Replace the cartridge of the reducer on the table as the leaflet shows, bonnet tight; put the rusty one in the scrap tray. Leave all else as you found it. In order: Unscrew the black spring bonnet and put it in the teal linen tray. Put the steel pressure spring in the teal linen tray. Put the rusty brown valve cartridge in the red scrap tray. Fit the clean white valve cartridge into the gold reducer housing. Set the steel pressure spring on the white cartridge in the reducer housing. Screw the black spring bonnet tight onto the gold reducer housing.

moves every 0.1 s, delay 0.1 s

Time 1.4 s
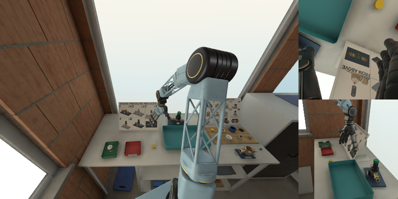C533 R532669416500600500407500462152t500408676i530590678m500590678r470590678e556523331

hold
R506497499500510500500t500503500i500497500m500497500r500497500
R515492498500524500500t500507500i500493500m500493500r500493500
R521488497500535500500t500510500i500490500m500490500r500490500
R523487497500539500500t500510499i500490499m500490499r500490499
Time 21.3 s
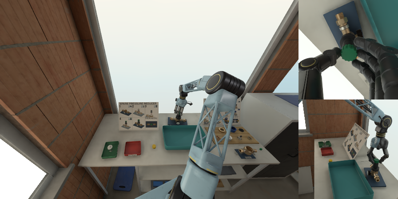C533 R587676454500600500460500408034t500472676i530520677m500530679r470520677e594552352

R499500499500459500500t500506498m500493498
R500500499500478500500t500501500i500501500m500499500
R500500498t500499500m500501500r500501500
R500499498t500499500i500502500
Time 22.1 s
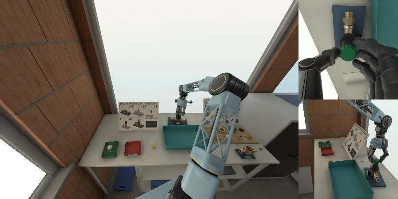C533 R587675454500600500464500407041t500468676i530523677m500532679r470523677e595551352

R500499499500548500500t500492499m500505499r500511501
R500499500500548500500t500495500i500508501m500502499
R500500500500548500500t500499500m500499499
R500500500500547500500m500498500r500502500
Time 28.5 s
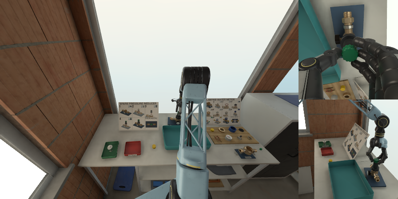C533 R588675452501600500511500599035t500474676i530519676m500532679r470519676e561544358

R501499500500452501500m500489498r500502501
R501499500500453500500t500507498m500487497
R501499500500453500500i500501500m500488497
R500499500500452500500t500506498m500490498
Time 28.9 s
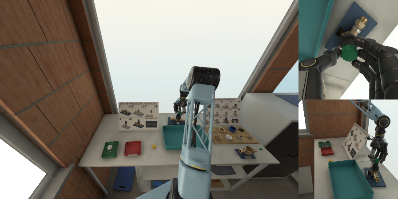C533 R588675453501600500444500583035t500473676i530520677m500531679r470521677e569544356

R500499501499452500500i500501500r500501500
R500499501499452500500t500505498m500489497e522504496
R500500500500452500500t500506498m500488497
R500499500500453500500t500508498r500499500
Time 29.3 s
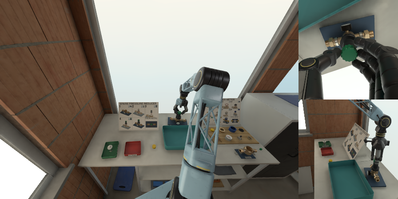C533 R588675453500600500403500525035t500472676i530520677m500531679r470521677e578546354

R500499500500453500500t500510497i500499499m500488497r500498499
R499500500500452500500t500511497
R499499500500452500500i500499500m500488497
R499499500500453500500
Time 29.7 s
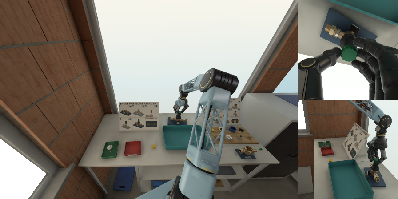C533 R588675454500600500414500449035t500472676i530520676m500530679r470520676e586548353

R499500500500453500500
R499500500500452500500
R498500500500452500500
R498500500500452500500
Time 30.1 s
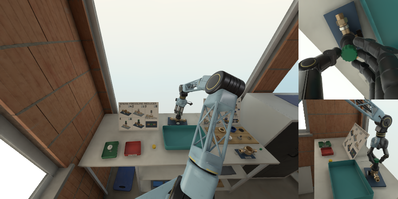C533 R588675454501600500460500408035t500472676i530519677m500530679r470520676e594551352

R499499499500460500500t500506498m500493498
R499499499500478500500t500501500m500499500
R499499498t500499500i500501500m500501500r500501500
hold
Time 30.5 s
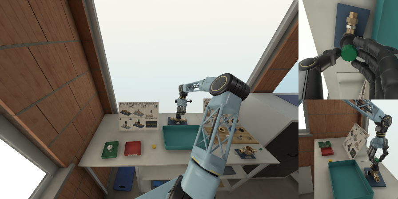C533 R587675454501600500497500400037t500471676i530519677m500531679r470520676e598553351

R499499498500508500500t500500499i500502500m500501500r500502500
R499499498500525500500t500500499i500502500m500502500r500502500
R500499499500540500500t500497499i500505500m500504500r500505500
R501500499500547500500t500494500i500511501m500507500r500511501
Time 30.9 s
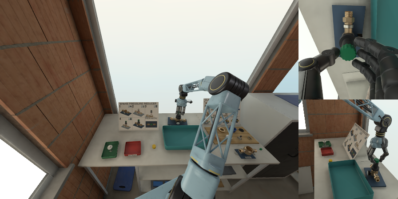C533 R587675454501600500456500410044t500467676i530523677m500534679r470524676e594551352

R501500500500548500500t500493499i500511501m500505499r500511501
R500500500500547500500t500496500i500509501m500501499e485494502
R499500500500547500500t500499500r500504501
R500500499500547500500m500497500r500502501
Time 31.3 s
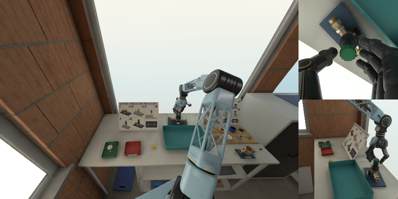C533 R587675453500600500412500452051t500463676i530533678m500537678r470533677e587548353

R500499500500547500500
R500499500500547500500r500501500
R500500500500547500500
R499500499500546500500
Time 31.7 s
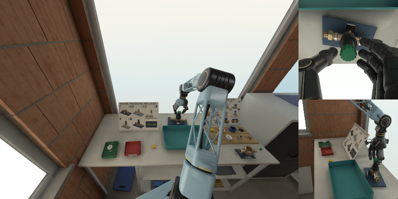C533 R588675453500600500402500520048t500463676i530534678m500534678r470534678e579546354

R499499499500546500500
R500499500500547500500
R500500500500547500500
R500500500500547500500
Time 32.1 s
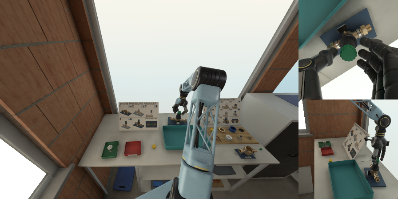C533 R588675453500600500438500579048t500463676i530534678m500534678r470534678e570544356

R500500499500547500500
R500500500500546500500
R499500500500546500500
R499500500500547500500
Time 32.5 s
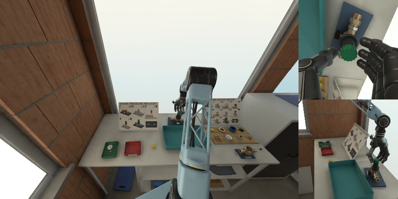C533 R588675453500600500503500600048t500463676i530534678m500534678r470534678e562544358

R499500500500548500500
R500500500500548501500
R500500500500548501500
R500500500499547500500
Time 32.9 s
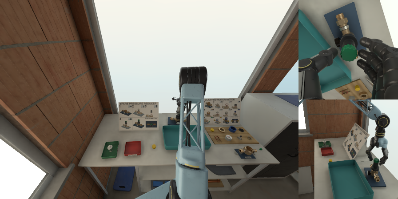C533 R588675453500600500568500573048t500463676i530534678m500534678r470534678e554544360

R500500500499547500500
R499500500500547500500
R500500500500547500500
R500500500500546500500
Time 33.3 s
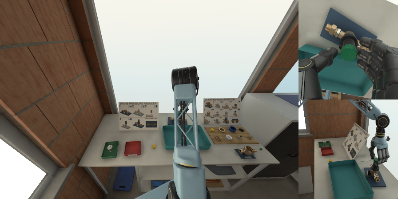C533 R588675453500600500599500512048t500463676i530534678m500534678r470534678e546546362

R500500501500546500500
R500500500500547500500
R500500500499547500500
R500500500499541500500t500502500i500498500m500497500r500498500
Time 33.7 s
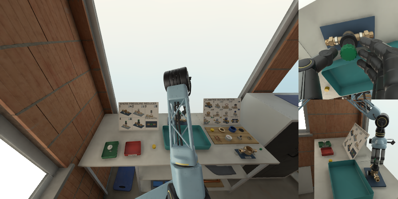C533 R588675453500600500584500445048t500463676i530534678m500534678r470534678e539549364

R500501501500524500500t500506500i500494500m500494500r500494500
R499501500t500509500i500495500m500495500r500491500
Rt500505500i500495500m500495500r500495500
Rt500505500i500495500m500501500r500495500
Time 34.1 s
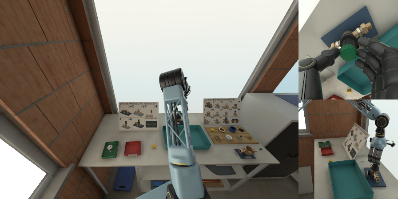C533 R588675453500600500570500429038t500469676i530528678m500530678r470527678e536550365

Rt500499500m500501500
Rt500506498i500498499m500496499r500497499
R500500500500494500500t500514495i500495498m500490497r500494498
R500500499500477500500t500522492i500492497m500486496r500490497
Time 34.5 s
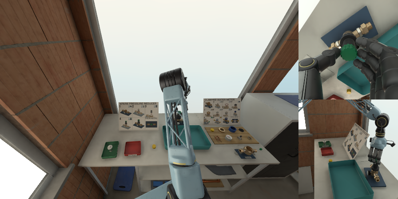C533 R587675453500600500575500434035t500473675i530523677m500531678r470522677e536550365

R500500499500461500500m500485496
R500499498500454500500t500520493i500494498m500483496r500494498
R501499498501452500500
R501499498501452500500t500517494i500498500
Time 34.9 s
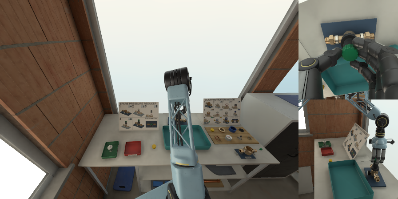C533 R587675453501600500599499487034t500475674i530517674m500532678r470515675e543547363

R502499498500452500500t500515495i500500501r500500501
R502499498500453500500t500514496i500501501m500482496r500501501
R502499499500453500500t500512496i500502501m500484496
R502499499500452501500t500511497i500502501m500486497r500502501
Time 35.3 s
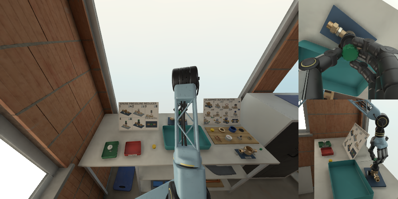C533 R587675452501600500584499554034t500475675i530517675m500532679r470515675e551545360

R502500499500452501500t500509497i500503501m500487497r500503501
R501500499500453500500t500507498i500503501m500488498r500503501
R501499500500453500500t500506498i500503501m500489498r500503501
R501500500500453500500t500505499
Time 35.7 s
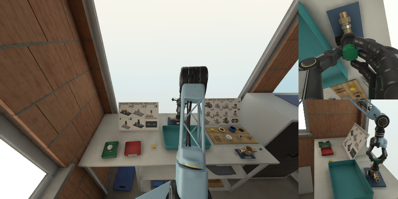C533 R588675452501600500520500598035t500474675i530520677m500533679r470519677e559544358

R501500500500453501500m500486497
R500500500500453500500t500506498m500486497
R500500500500453500500m500487497
R500500499500453500500t500506498m500489498
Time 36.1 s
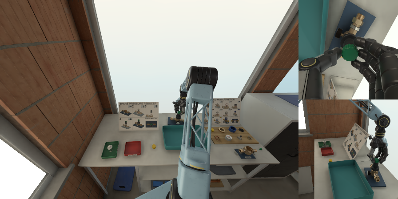C533 R588675452501600500460500592035t500474675i530521677m500532679r470519677e567544356

R500500500500453500500m500488497
R500500500500453500500m500487497
R499500499499453500500e523504496
R499500499499453500500
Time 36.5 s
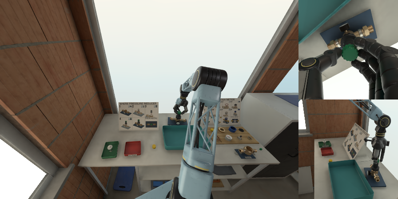C534 R589675453501600500411500545035t500474675i530521677m500532679r470519677e576545354

R499500499500453500500
R499500499500453500500
R499500499499453500500
R499500499499453500500
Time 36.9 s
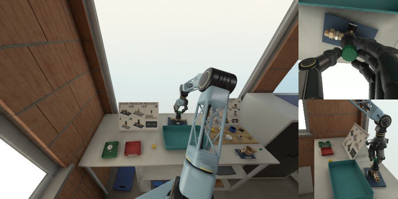C533 R588675453501600500403501477035t500473676i530521677m500531679r470519677e584547353

R499500499500453500500
R499500499500453500500t500509498
R499500499500453500500i500499500
R499501499500453500500
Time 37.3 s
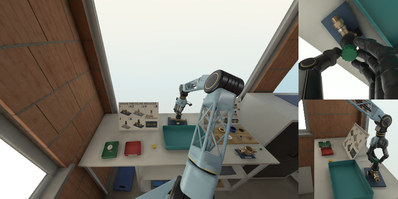C534 R588675454500600501448501415035t500472676i530521677m500530679r470519677e592550352

R499501499499453500500
R499500499499456500500t500508497i500501500
R499498499500472500500t500507498m500491498
R500495499500490500500t500506498i500502500r500501500
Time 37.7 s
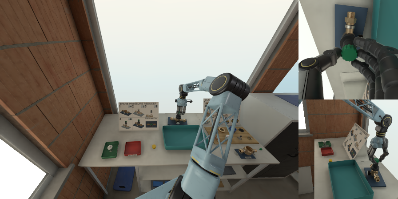C534 R588674454501600500495500400035t500473676i530521677m500531679r470519677e598553351

R499495499m500489497
hold
R500499500t500504499m500490497r500501500
Rt500503500i500501501m500491498r500502501
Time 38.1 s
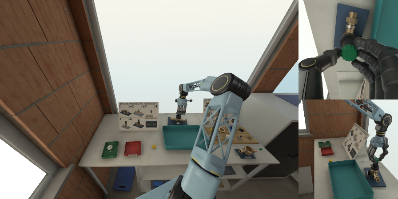C533 R587673454501600500497500400035t500472676i530522677m500531679r470520677e598552350

hold
Rt500504499
R500493500
R500480500
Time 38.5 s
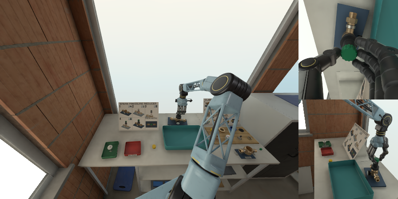C533 R587672454500600500496500400035t500471676i530523678m500530679r470522678e598552350

R500465498t500504499i500501500m500493498
R502455496
R510467488500501500500t500505499m500492498
R520495476500503500500i500499500
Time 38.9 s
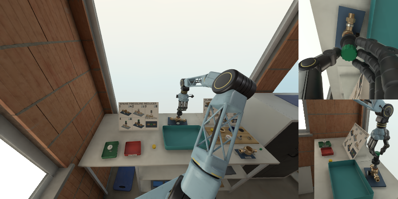C533 R589657452501600500496500400035t500472676i530524678m500530679r470522678e596545344

R527517467499505501500t500506499
R528524464499505501500t500507498m500491498r500499500
R523526462500505500500e520497477
R517527459500505499500t500506498m500492498e522498475
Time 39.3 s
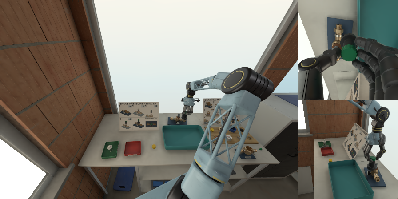C533 R600666437500600500489500401035t500472676i530523678m500530679r470521678e603542334

R511527457500504500500t500505499
R505527457500504500500t500504499i500501500m500492498r500501500
R501526456499505500500
R499526456499505500500t500503499m500493498
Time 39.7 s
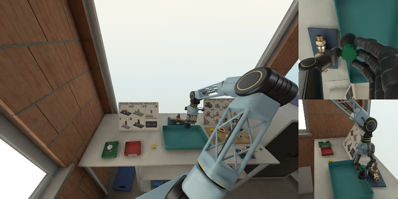C533 R603678418500600500482500402035t500472676i530523678m500531679r470521678e606539326

R498524459500504500500
R495521464500504500500t500504499m500492498
R496514474t500506498i500499499m500491497r500499499
R498506488499501500500t500507498
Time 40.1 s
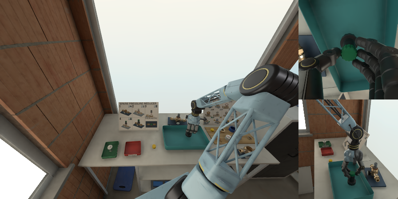C533 R602686403500600501477501403035t500472676i530523678m500530679r470522677e605535321

hold
Rm500491498
Rt500505499r500501501
R500504501
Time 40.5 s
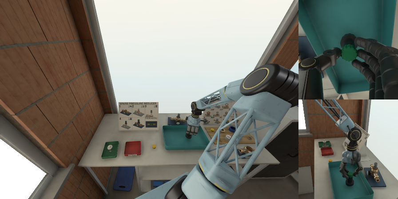C533 R602687402500600500476500403035t500472676i530523677m500530679r470521677e605535321

R500512502501500499500
R500515503m500492498
R500512501501500500500
R500507500501500500500t500503499m500496499
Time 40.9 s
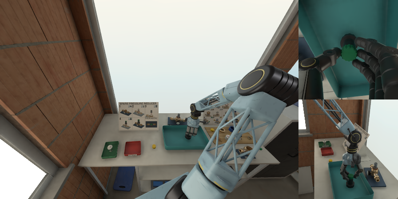C533 R602692403501600501476501403035t500472676i530523677m500530679r470522678e606538324

R500503500t500499500m500499500
R499503500i500501500m500501500r500501500
Rt500499500
Rt500499500i500502500m500501500r500502500
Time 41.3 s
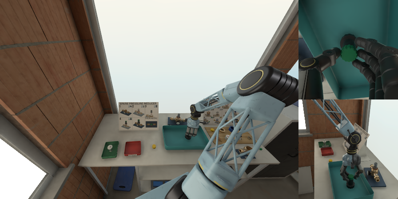C533 R602693403501600502476502403038t500471676i530523677m500532679r470522678e606538324

Rt500498500i500502500m500501500r500502500
Rt500494500i500505500m500505500r500506500
Rt500492500i500509501m500507500r500511500
Rt500491499i500511501m500508499r500513500
Ri500509500m500504499
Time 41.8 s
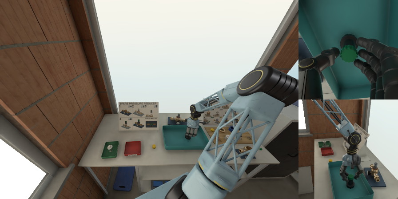C533 R601693403501600502476502403049t500465677i530530677m500537679r470530678e606538325

Ri500506500
R500498500t500499500m500499500
R500487501m500498500
R499476504t500501500i500499500m500499500r500498500
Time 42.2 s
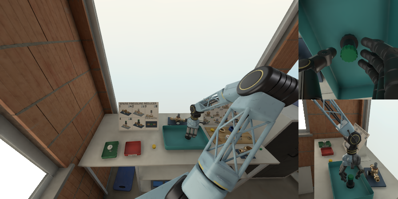C533 R601692403501600501476502403056t500460676i530537678m500539678r470538678e605537323

R495471516t500505500i500496500m500496500r500495500
R491473530499500500500m500495500
R488478541498500501500t500505500i500496500r500495500
R487481544498500501500t500504500i500496500m500495500
